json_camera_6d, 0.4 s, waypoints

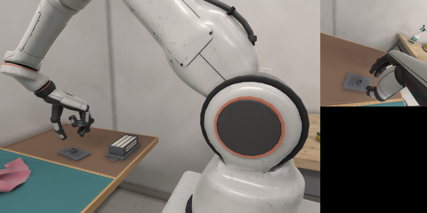R -343 103 716, -8 95 30, 72 -16 68, 43, tips 21 34 177, 34 99 178, 9 98 178, -14 57 93, -31 56 85. Base. Camera 1190, 0 -97 -23
{"arm": {"position": [-0.343, 0.103, 0.716], "rotation": [-0.694, -0.271, 0.667, 0.715, -0.157, 0.681], "gripper": 0.043, "thumb": [0.021, 0.034, 0.177], "index": [0.034, 0.099, 0.178], "middle": [0.009, 0.098, 0.178], "ring": [-0.014, 0.057, 0.093], "little": [-0.031, 0.056, 0.085]}, "base": [0.000, 0.000, 0.000]}

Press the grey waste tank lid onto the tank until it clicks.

{"arm": {"position": [-0.359, 0.151, 0.749], "rotation": [-0.704, -0.170, 0.689, 0.710, -0.163, 0.685], "gripper": 0.043, "thumb": [0.021, 0.034, 0.177], "index": [0.034, 0.099, 0.178], "middle": [0.009, 0.098, 0.178], "ring": [-0.014, 0.057, 0.093], "little": [-0.030, 0.056, 0.085]}, "base": [0.000, 0.000, 0.000]}
